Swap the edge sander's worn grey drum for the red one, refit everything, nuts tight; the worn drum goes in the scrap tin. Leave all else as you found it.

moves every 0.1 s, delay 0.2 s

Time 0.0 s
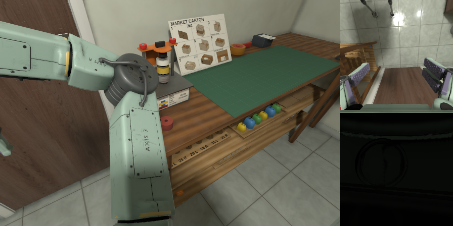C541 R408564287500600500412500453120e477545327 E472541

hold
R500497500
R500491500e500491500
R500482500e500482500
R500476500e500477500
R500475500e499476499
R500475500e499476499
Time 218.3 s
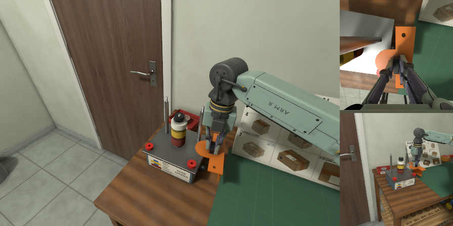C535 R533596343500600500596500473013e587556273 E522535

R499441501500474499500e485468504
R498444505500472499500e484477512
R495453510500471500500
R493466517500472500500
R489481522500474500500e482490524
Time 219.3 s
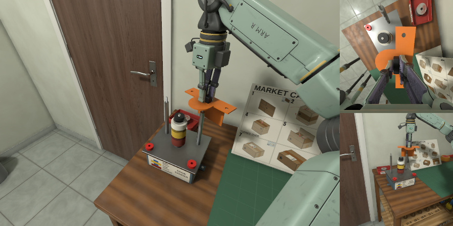C535 R522559359500600499573501569013e570539292 E522535

R473506510501482500500
R486508505501490501500
R495510501
R499507500
hold
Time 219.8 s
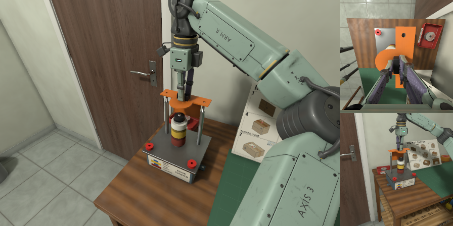C535 R508563365500600500545500589013e561542304 E522535

R500500500
hold
hold
R500501500
R500502500
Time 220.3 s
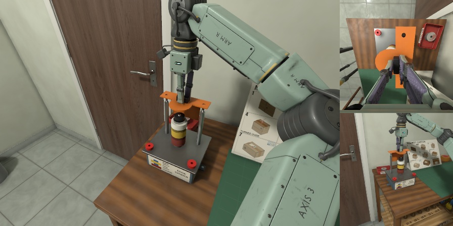C535 R508565365500600500545500589013e562543304 E522535

R500504500
R500505500
R500505500
R500505499
R500505499
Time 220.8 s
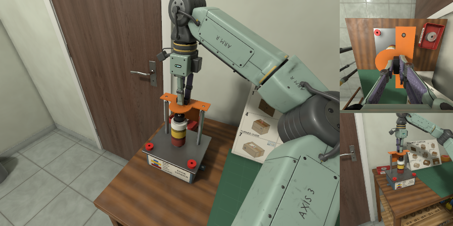C535 R508567365500600500545500589013e562544304 E522535

R501505500
R500506500
R500506500
R500505500
R500503500
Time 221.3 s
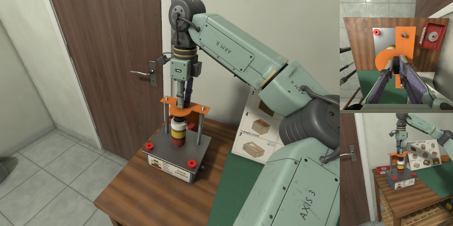C535 R508570365500600500545500589013e564546304 E522535

hold
hold
R500500500500500500516
hold
hold
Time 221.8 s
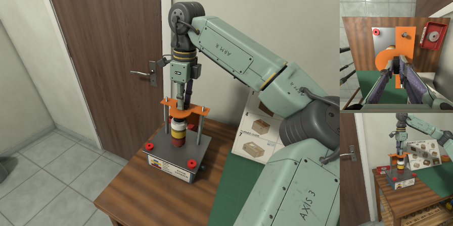C535 R508571365500600500545500589013e564546304 E522535

hold
hold
hold
R500498500500500500512
R499492500
R496485499500499500500
